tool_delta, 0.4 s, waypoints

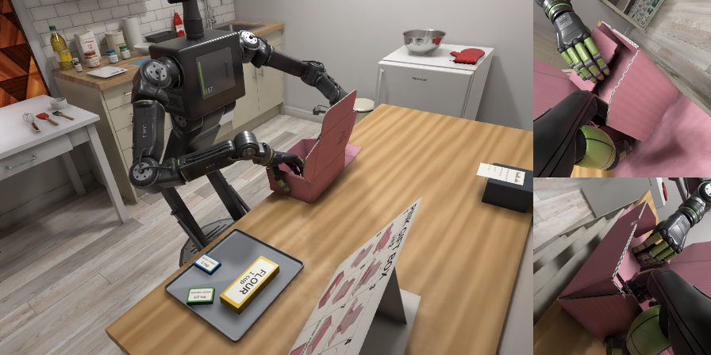R 38 642 930, 41 89 -22, 57 -6 82, 60, tips 16 17 124, 21 90 125, 4 94 125, -12 97 122, -27 91 109. L 179 658 1087, 14 94 -30, 68 13 73, 0, tips 14 -42 123, 24 -54 126, 4 -53 124, -13 -51 123, -28 -52 109. Base. Camera 1519, -4 55 83, 100 7 0

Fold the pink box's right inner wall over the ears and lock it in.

R493495503497490498483t502532492i499477499m500489500r500496500l500496501 L507506517498504500500t505470485i495519491m500508496r502507497l501502499 B500500500
